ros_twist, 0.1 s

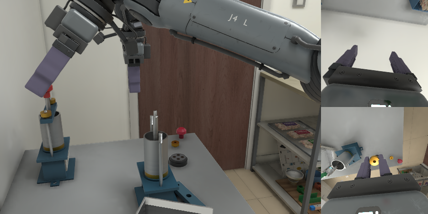R 491 -200 253, 0 0 -100, -5 -100 0, 27. L 676 99 362, 63 11 -77, -3 99 12, 94. Camera 588 614 496, -19 -92 -35, -98 21 -1

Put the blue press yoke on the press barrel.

right_twist: {linear: {x: 0.000, y: 0.000, z: 0.000}, angular: {x: 0.00, y: 0.00, z: 0.00}}
right_gripper: {position: 0.018}
left_twist: {linear: {x: -0.042, y: -0.093, z: 0.022}, angular: {x: 1.42, y: -0.17, z: -1.82}}
left_gripper: {position: 0.094}
